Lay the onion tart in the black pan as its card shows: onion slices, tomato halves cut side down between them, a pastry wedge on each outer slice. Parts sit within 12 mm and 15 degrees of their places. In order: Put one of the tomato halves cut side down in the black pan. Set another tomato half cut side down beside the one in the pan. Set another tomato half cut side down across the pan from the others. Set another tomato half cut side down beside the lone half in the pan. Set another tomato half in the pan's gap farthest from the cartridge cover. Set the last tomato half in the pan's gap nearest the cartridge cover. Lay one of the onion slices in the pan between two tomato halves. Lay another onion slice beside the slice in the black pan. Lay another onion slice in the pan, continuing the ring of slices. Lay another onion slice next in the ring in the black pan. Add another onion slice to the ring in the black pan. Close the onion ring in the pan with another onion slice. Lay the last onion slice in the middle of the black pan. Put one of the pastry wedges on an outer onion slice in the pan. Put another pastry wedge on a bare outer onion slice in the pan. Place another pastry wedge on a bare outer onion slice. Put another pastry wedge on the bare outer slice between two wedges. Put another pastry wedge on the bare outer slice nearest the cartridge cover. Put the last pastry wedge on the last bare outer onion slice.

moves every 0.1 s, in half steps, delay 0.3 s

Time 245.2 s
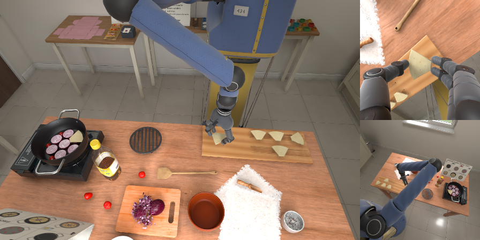C550 R533705400497600502441497581054t500462676i515536678m485539678e451556424

R399476501500544504500e431488563
R399476501500546504500e423510569
R399476501500546504500e415532576
R396476502497546505500
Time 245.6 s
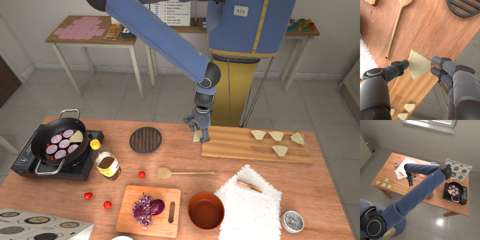C550 R510700400496600503471496596054t500462676i515536678m485539678e434554437

R398478503497546505500
R399478501499548506500
R400478500499548506500e457500561
R400478500499548506500e460498560
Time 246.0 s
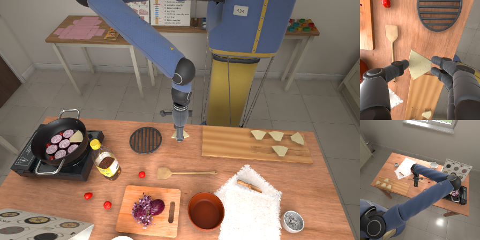C550 R487696399495600503506497600053t500462676i515536678m485539678e417558454

R398478503499548506500e463502559
R395480504497548505500e464506560
R396480502496548507500e466510557
R397480500496548507500e473510549
